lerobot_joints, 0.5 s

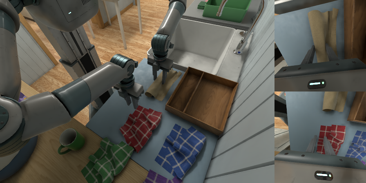R joints 72 40 -104 121 -115 76 -3, 459 -171 87, 0 0 -100, 100 -3 0, 31. L joints 65 26 -100 106 61 -78 -9, 487 76 27, 0 0 -100, 100 -8 0, 47. Torso joints 879. Base. Camera 713 -423 669, -38 46 -81, 85 52 -11
{"right_j1.pos": 72.3, "right_j2.pos": 40.3, "right_j3.pos": -103.6, "right_j4.pos": 121.0, "right_j5.pos": -115.5, "right_j6.pos": 76.0, "right_j7.pos": -2.6, "right_grip.pos": 24, "left_j1.pos": 64.5, "left_j2.pos": 25.8, "left_j3.pos": -99.9, "left_j4.pos": 106.1, "left_j5.pos": 61.0, "left_j6.pos": -77.6, "left_j7.pos": -9.0, "left_grip.pos": 37, "t1.pos": 878.5, "forward.pos": 0.0, "left.pos": 0.0, "turn_left.pos": 0.0}

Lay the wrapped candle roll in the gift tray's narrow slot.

{"right_j1.pos": 72.3, "right_j2.pos": 40.3, "right_j3.pos": -103.6, "right_j4.pos": 121.0, "right_j5.pos": -115.5, "right_j6.pos": 76.0, "right_j7.pos": -2.6, "right_grip.pos": 24, "left_j1.pos": 66.7, "left_j2.pos": 26.3, "left_j3.pos": -98.0, "left_j4.pos": 107.5, "left_j5.pos": 63.8, "left_j6.pos": -79.8, "left_j7.pos": -7.9, "left_grip.pos": 35, "t1.pos": 878.6, "forward.pos": 0.1, "left.pos": 0.0, "turn_left.pos": 0.0}
